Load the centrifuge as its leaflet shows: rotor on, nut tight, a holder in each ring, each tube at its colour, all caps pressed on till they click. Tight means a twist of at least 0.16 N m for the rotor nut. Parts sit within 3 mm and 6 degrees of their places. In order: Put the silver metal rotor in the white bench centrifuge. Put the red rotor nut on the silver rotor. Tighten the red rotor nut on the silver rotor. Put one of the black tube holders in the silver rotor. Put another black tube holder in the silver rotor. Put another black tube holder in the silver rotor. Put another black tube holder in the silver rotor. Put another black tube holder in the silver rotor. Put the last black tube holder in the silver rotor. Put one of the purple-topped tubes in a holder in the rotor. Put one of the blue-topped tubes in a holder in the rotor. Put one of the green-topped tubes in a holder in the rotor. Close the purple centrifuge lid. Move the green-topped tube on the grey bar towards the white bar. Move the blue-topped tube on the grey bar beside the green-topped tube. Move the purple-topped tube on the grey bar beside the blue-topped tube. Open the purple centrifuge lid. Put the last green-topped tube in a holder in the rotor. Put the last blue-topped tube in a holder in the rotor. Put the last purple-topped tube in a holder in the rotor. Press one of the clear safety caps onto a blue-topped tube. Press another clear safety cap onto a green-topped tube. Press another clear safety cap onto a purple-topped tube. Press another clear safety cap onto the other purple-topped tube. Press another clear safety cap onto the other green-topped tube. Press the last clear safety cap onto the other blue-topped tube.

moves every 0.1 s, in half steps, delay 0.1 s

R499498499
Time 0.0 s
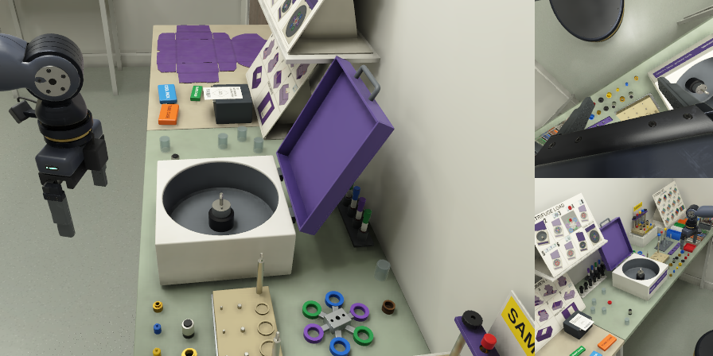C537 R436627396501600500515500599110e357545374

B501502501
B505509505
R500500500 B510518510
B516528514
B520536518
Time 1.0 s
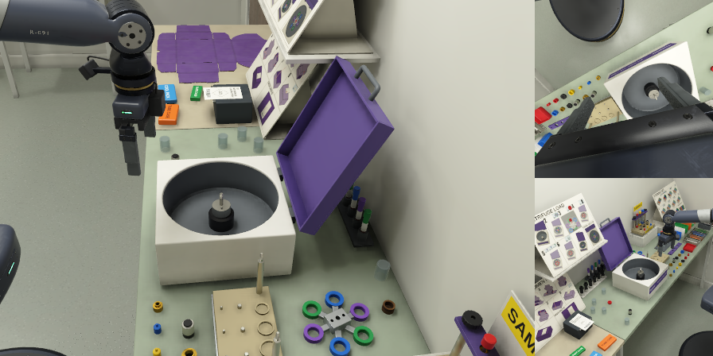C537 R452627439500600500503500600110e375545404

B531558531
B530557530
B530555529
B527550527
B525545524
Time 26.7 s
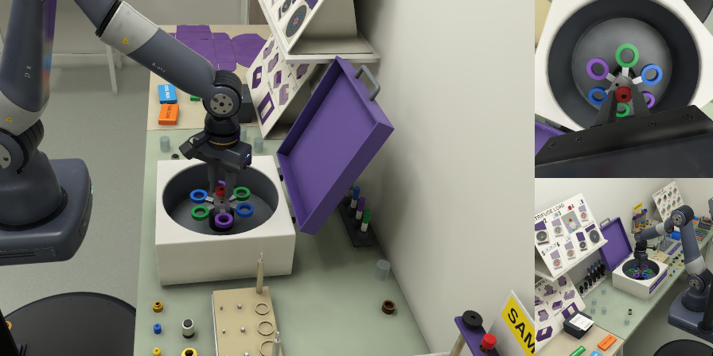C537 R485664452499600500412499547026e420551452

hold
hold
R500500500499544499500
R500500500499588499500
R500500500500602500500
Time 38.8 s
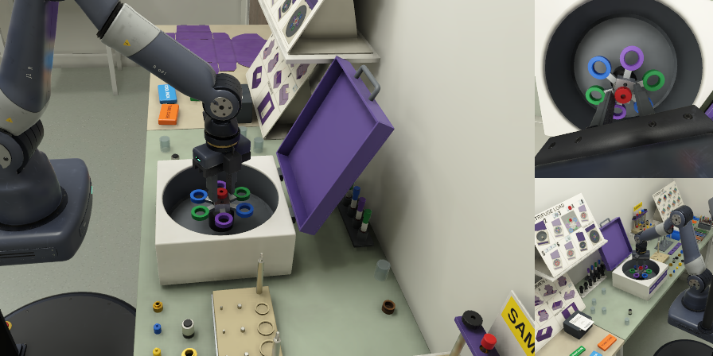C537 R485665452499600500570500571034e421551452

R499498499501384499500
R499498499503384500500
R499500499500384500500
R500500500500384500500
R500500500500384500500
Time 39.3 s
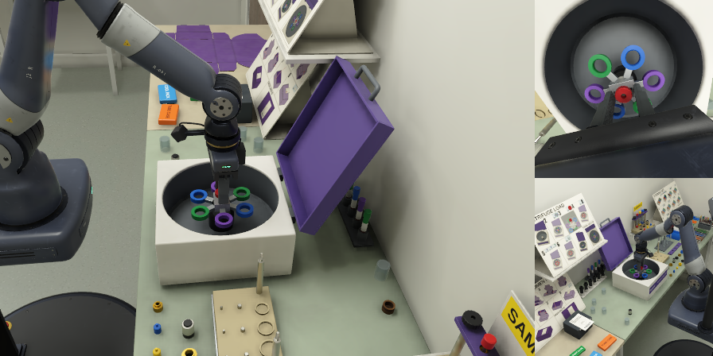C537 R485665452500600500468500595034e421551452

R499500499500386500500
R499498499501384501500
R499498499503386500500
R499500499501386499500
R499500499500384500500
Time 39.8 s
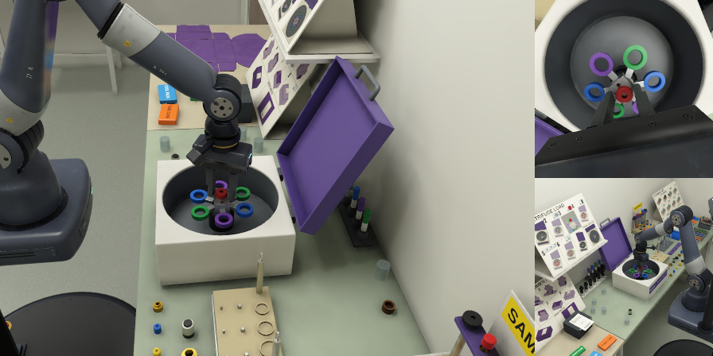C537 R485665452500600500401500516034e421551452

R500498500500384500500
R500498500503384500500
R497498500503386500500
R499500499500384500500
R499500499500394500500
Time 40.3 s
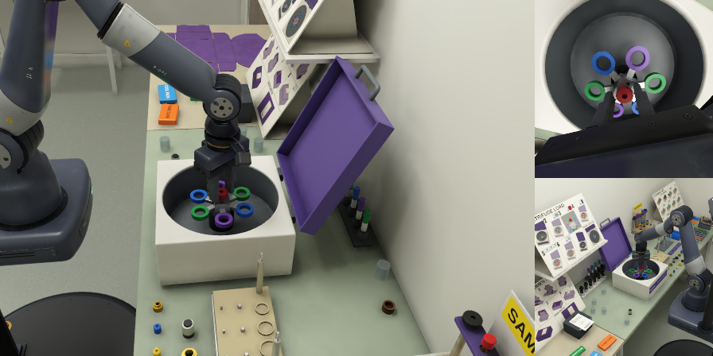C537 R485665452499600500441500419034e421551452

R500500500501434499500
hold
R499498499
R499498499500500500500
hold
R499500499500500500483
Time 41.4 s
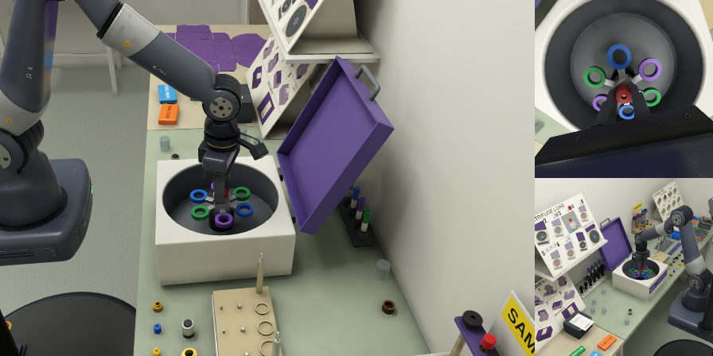C537 R485665452500600500477500403025e421551452

R499498501500588500500
R499500501500608500500
R499500501499610501500
R499500501499610501500
R500500500500612500500
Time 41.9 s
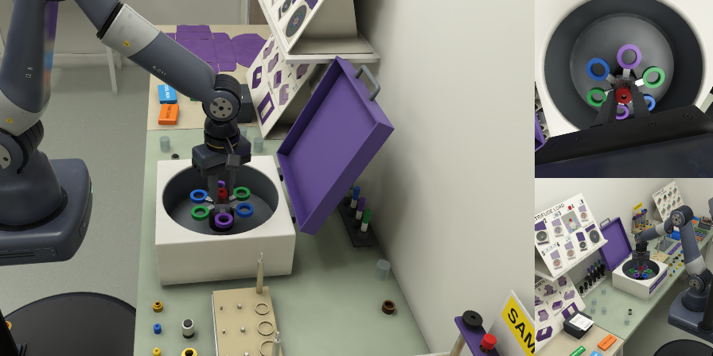C537 R485665452500600500412500453025e421551452

R501500501500612500500
R501500501497610500500
R501500501497610500500
R501500501500610500500
R501500501501612499500
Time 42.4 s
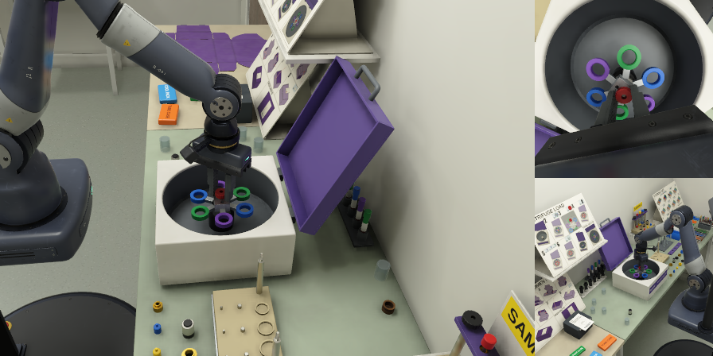C537 R485665452499600499415500552025e421551452

R501500501500612500500
R501500501500612500500
R501500501499610499500
R501500501499612499500
R501500501499610499500
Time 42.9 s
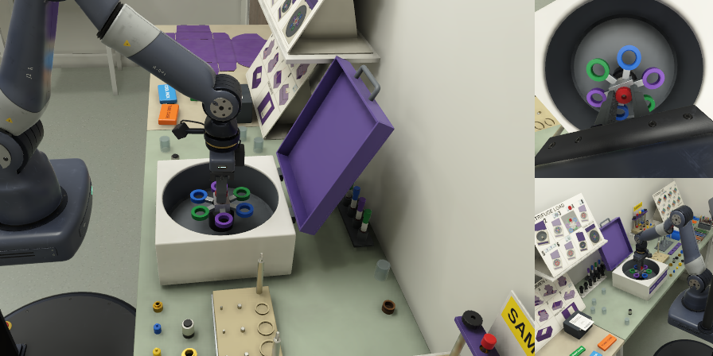C537 R484665452499600500502500600025e421551452

R501500501499612499500
R501500501499610499500
R503500500499610499500
R503500500499612499500
R501500499499610499500
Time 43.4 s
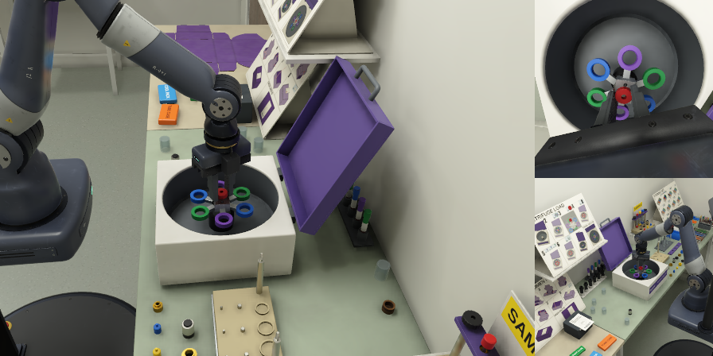C537 R485665452500600500588500548025e421551452

R500500500500610500500
R500500500500610500500
R500500500497610500500
R500500500499608501500
R500500500500610500500
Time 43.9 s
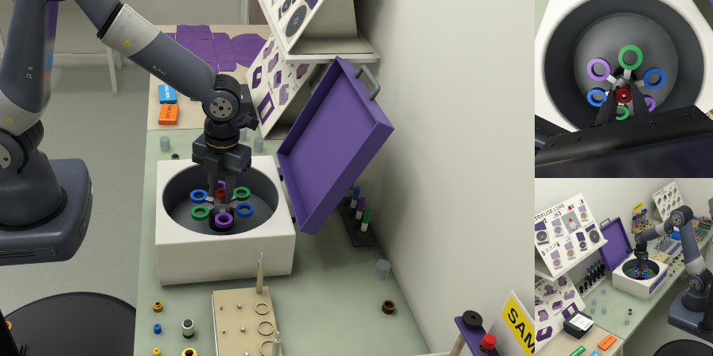C537 R485666452500600500586500448025e421551452

R500500500500608500500
R500500500500602500500
R500500500500564500500
R500500500500522500500
hold
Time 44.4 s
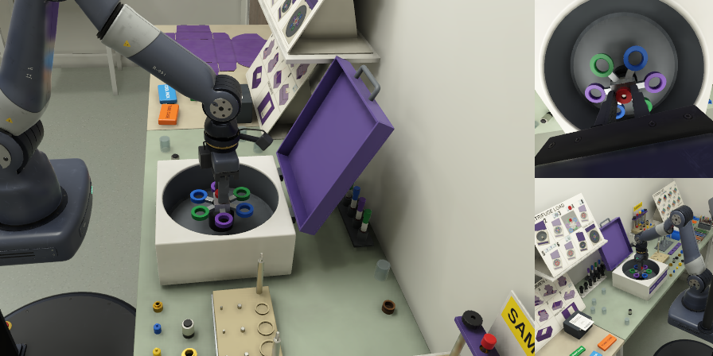C537 R485666452500600500523500403025e421551452

hold
R500500500500496500510
R500500500500492500509
R500500500500484500500
R499498499500470500500
R499498499500436500500
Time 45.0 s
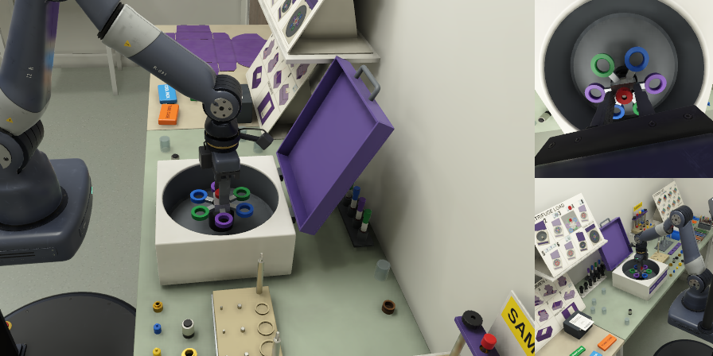C537 R485666452500600500529500404034e421551452

R499498499501402501500
R500500500501388501500
R500500500501386499500
R497500500501384499500
R497498500501384501500
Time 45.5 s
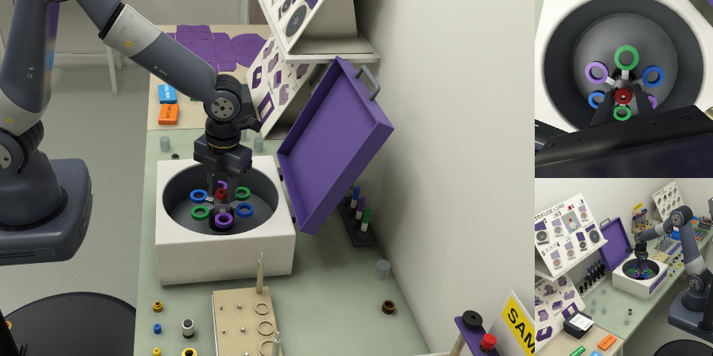C537 R485666452500600500591500459034e421551452

R499498499501384501500
R500500497501386499500
R499500499501384499500
R499498499501384501500
R500498500501384501500
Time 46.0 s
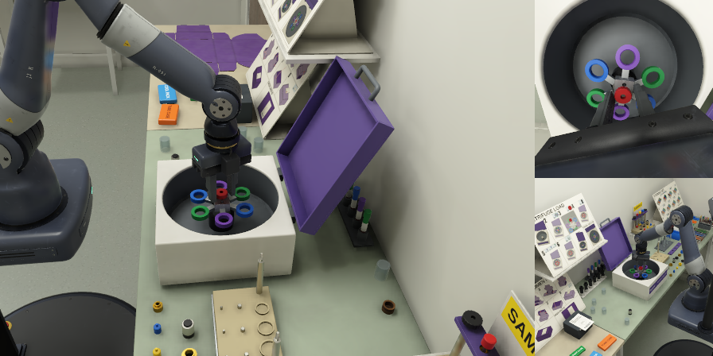C537 R485666452500600500578500563034e421551452

R500500500500386500500
R499500499501384499500
R499500499501386499500
R499498499500384500500
R497498500500384500500
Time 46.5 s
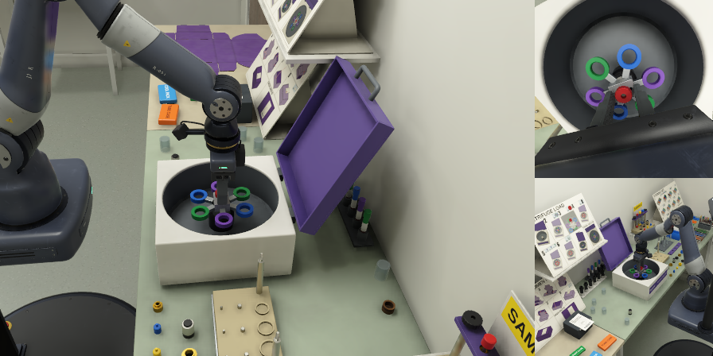C537 R485666452500600500480500598034e421551452

R500500500501384501500
R499500499501384501500
R499500499500386500500
R499498499501384499500
R500498500501384499500
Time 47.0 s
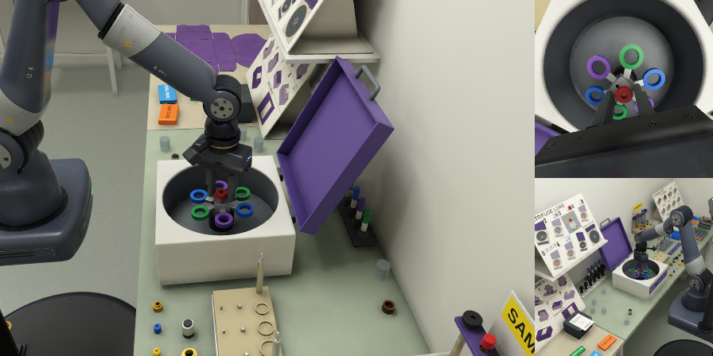C537 R485666452499600500404500527034e421551452

R500498500500384500500
R499500499500386500500
R499500499501386501500
R499500499501386501500
R500498500501394499500
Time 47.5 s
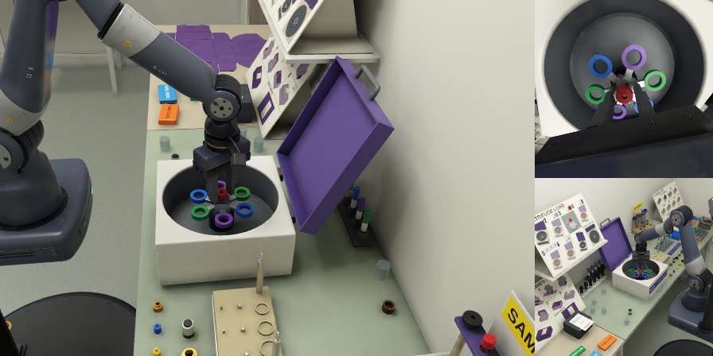C537 R485666452499600500432499426034e421551452

R500498500501434499500
R499500499500476500500
R499500499
hold
R499498499500500500483
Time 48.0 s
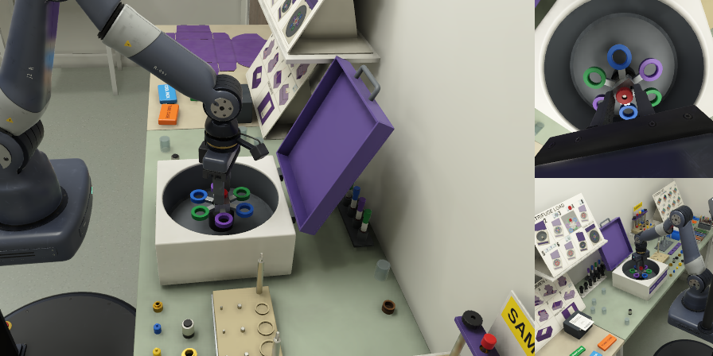C537 R485666452500600500477500403034e421551452

hold
hold
R499500501
R499500501501508499500
R499500501500546500500
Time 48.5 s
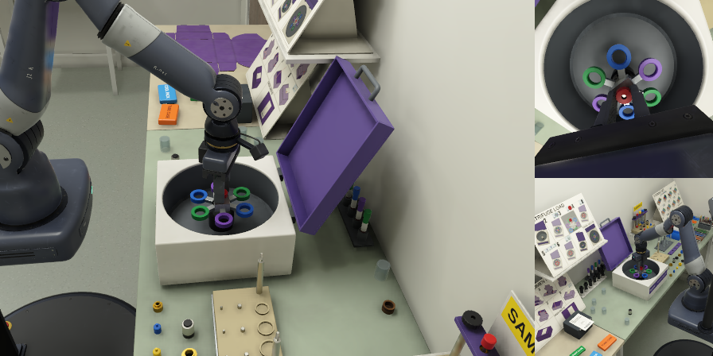C537 R485666452500600500477500403025e421551452

R499500501500588500500
R499500501500606500500
R499500501500610500500
R499500501500610500500
R499500501500612500500
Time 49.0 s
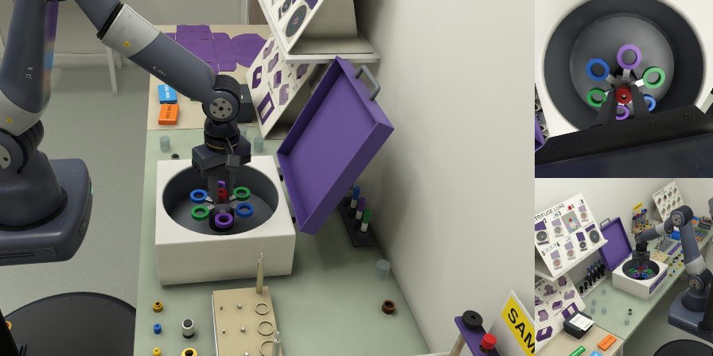C537 R485666452500600500412500453025e421551452

R500500503499610501500
R500500503499612501500
R501500501500610500500
R501500501500610500500
R501500501500610500500
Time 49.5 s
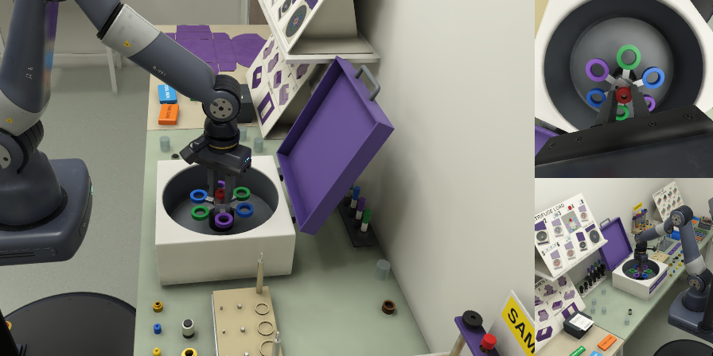C537 R485666452499600500415500552025e421551452

R501500501499612499500
R501500501499610499500
R501500501500610500500
R501500501500610500500
R501500501499610499500
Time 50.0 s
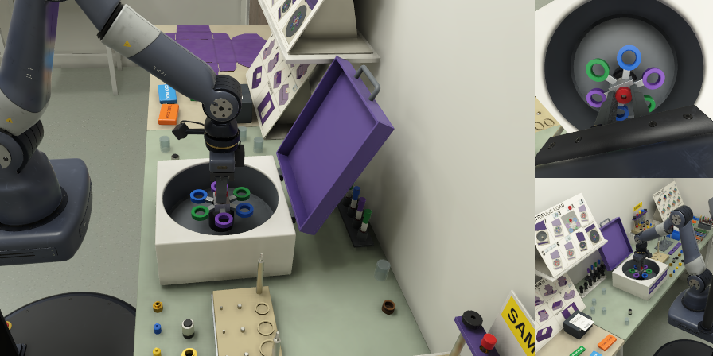C537 R484666452499600500502500600025e421551452

R501500501499612499500
R501500501499612499500
R501500501499610499500
R503500500499610499500
R501500499500610500500
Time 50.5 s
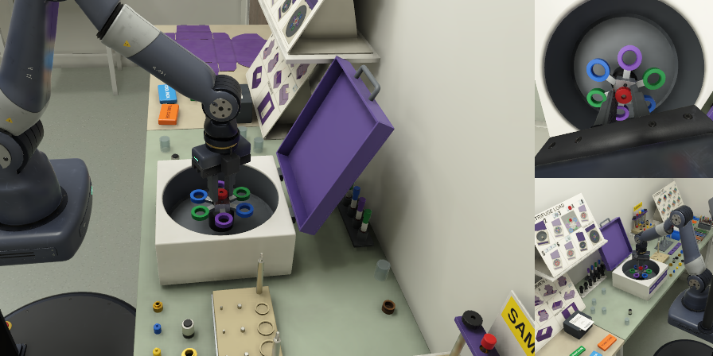C537 R485666452500600500587500548025e421551452

R500500500500612500500
R500500500497610500500
R500500500499610501500
R500500500500608500500
R500500500500610500500
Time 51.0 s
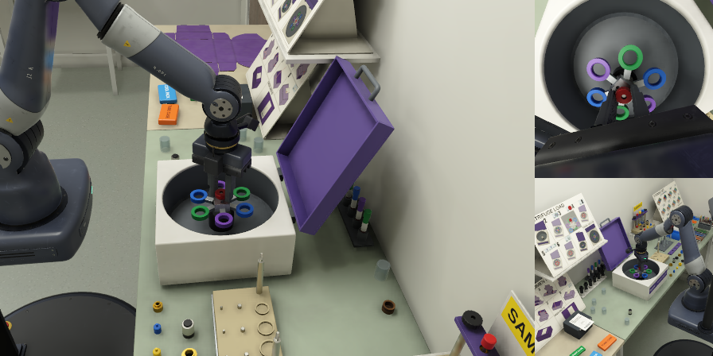C537 R485666452500600500586500448025e421551452

R500500500500610500500
R500500500500604500500
R500500500500564500500
hold
hold
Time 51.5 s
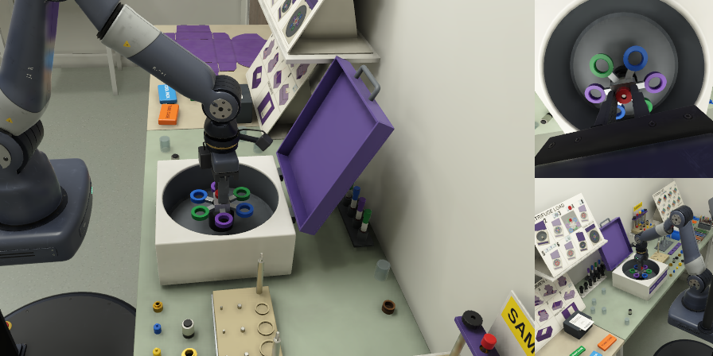C537 R485666452500600500523500403025e421551452

R500500500500500500500
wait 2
R500500500500496500510
R500500500500492500509
R500500500500484500500
R499498499501470501500
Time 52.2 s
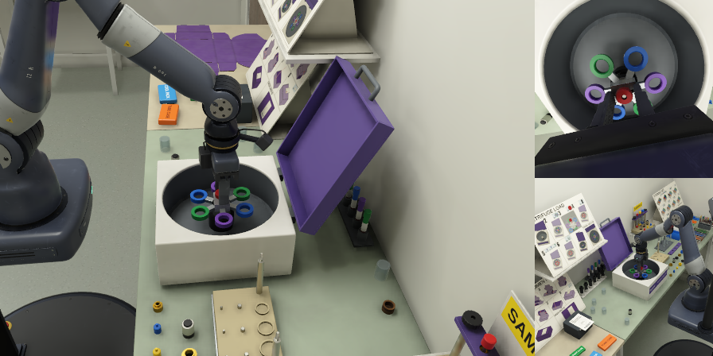C537 R485666452500600500525500403034e421551452

R499498499501436501500
R499500499500404500500
R499500499501390499500
R499500499503388500500
R499498499500386500500
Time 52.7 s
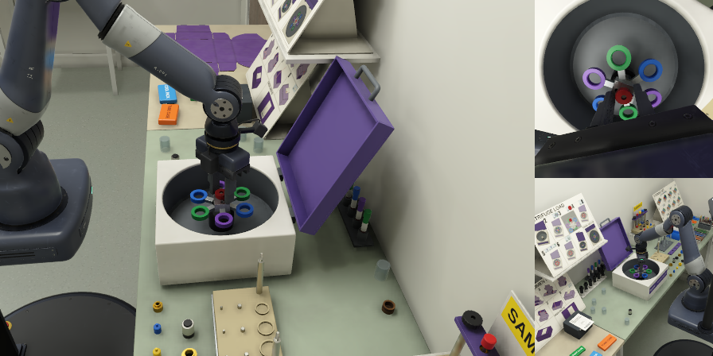C537 R485666452500600500580500440034e421551452

R499498501500386500500
R499500501501386501500
R499500499503386500500
R499498499501386499500
R499498499500386500500
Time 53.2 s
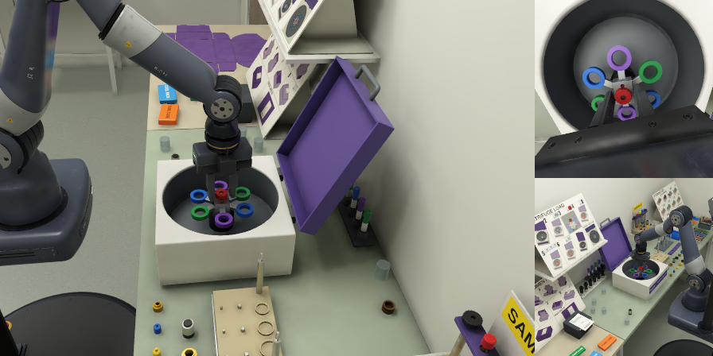C537 R485666453500600500591500542034e421551452

R500500500500388500500
R500500500501386501500
R499500499501388501500
R499500499501386499500
R499498499501386499500
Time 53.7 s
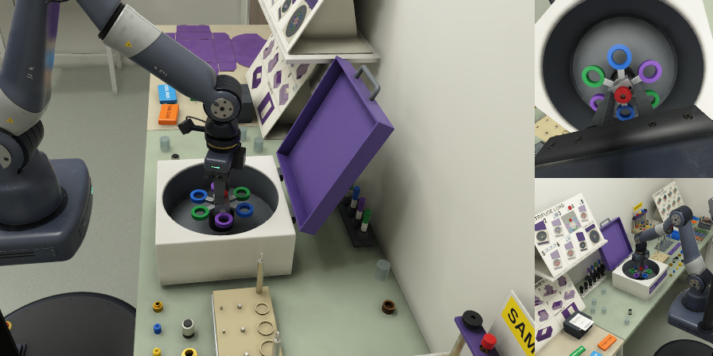C537 R485666453499600500506500600034e421551452

R499498499500386500500
R499500499500388500500
R499500499501388501500
R499498499501386501500
R500498500500394500500
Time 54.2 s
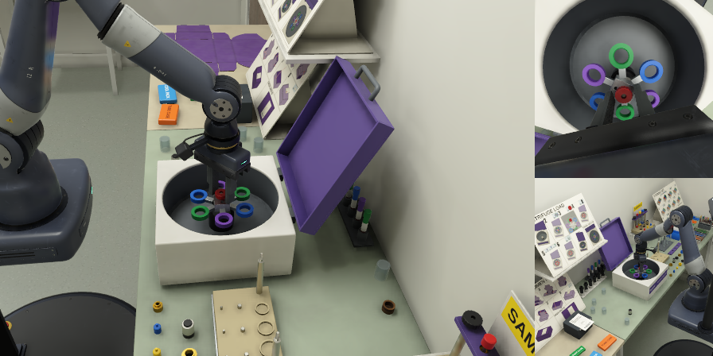C537 R485666452500600500415500553034e421551452

R500498500501434499500
hold
R499500499500496500500
hold
R499500499500500500483
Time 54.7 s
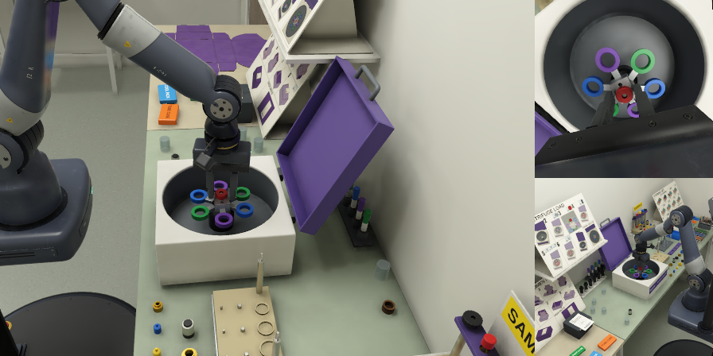C537 R485666452500600500400500504034e421551452

hold
hold
hold
R500498500500508500500
R500498500499544499500
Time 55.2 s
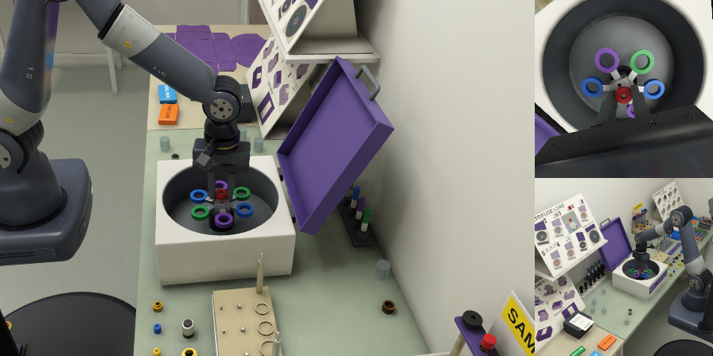C537 R485666452499600500400499503026e421551452

R500498500499584499500
R500498500500600500500
R500498500500602500500
R500498500499602499500
R500498500499602499500
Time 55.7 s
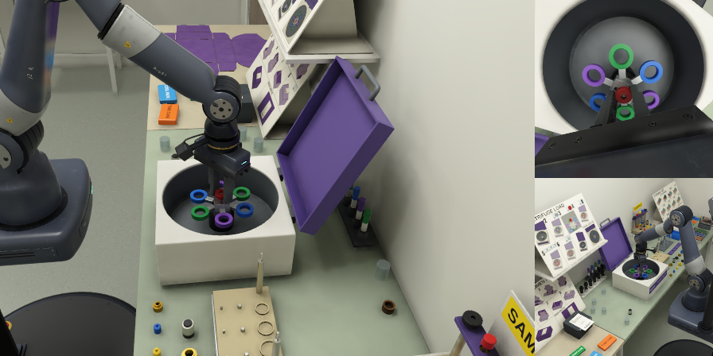C537 R485666452500600500427499569026e421551452

R500498500500604500500
R500498500500604500500
R500498500497604500500
R500498500499604501500
R500500500500604500500
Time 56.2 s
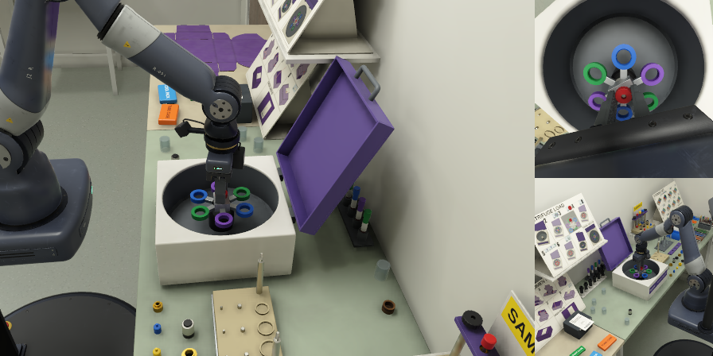C537 R485666452500600500516500599026e421551452

R500500500499602499500
R500500500497602500500
R500500500499602501500
R500500500500604500500
R501500501499604499500
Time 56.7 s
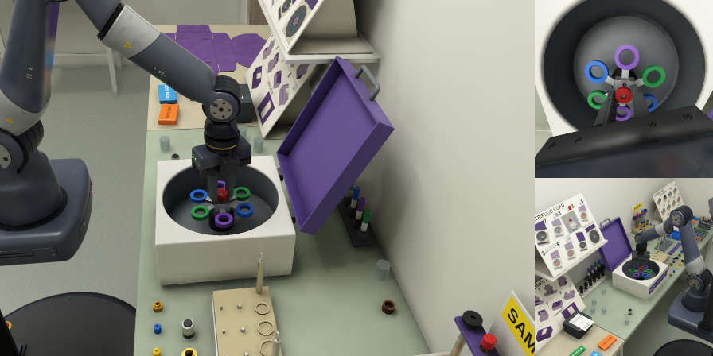C537 R485666452500600500591500541026e421551452

R501500501499604501500
R501500501500600500500
R501500501500582500500
R501500501500562500500
R500498500499534499500
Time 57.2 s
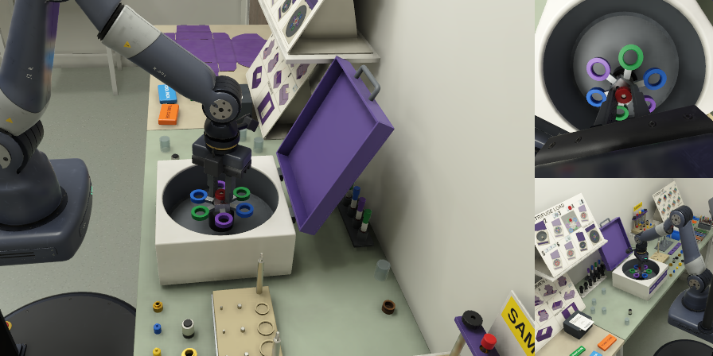C537 R485666452499600500589501453026e421551452

R499498499500512500500
hold
hold
R499500499500510500500
R499500499500518500500
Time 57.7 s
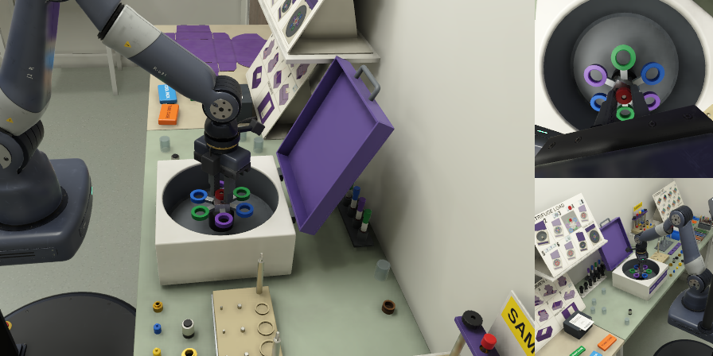C537 R485666453500600500580500441026e421551452

R499500499500514500500
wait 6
R500500500500500500490
hold
hold
hold
hold
R500500500500510500500
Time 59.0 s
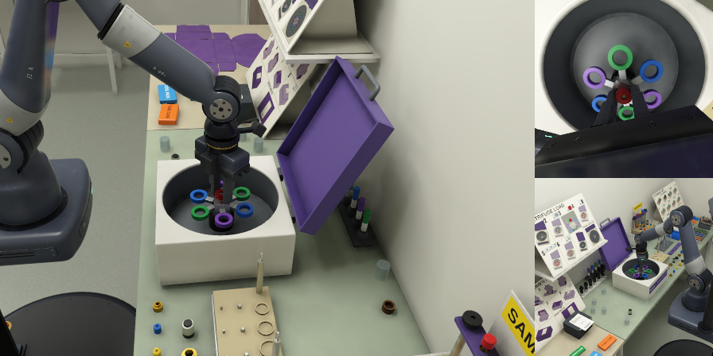C537 R485666452500600500575500434025e421551452

R500500500500518500500
R499500499500516500500
hold
hold
R499500499500502500510
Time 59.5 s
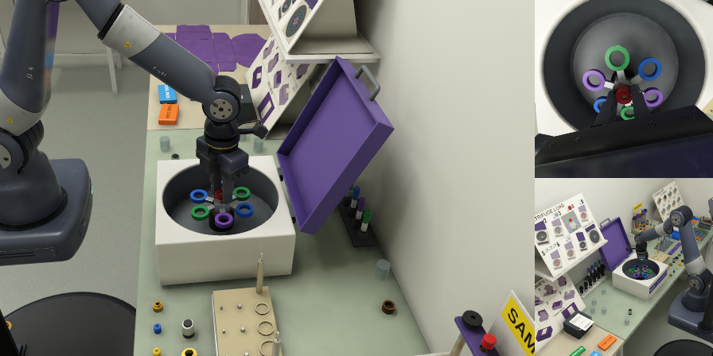C537 R485666452500600500569500428025e421551452

R499500499500502500509
hold
hold
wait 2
R499482501
R497462506500500500497
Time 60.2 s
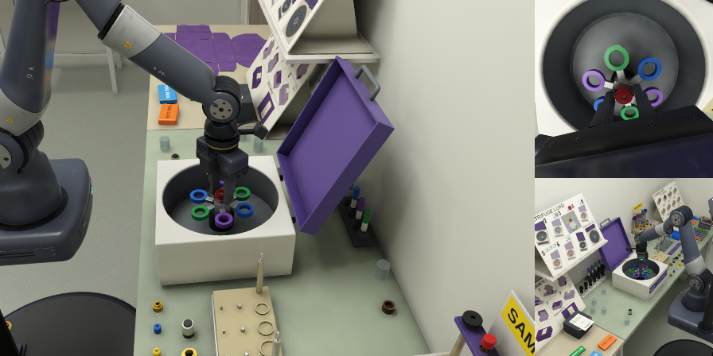C537 R485666452500600500568500427034e421551452

R488444522
R478436545
R479452573
R487482594501498499500
R509510609505498494500
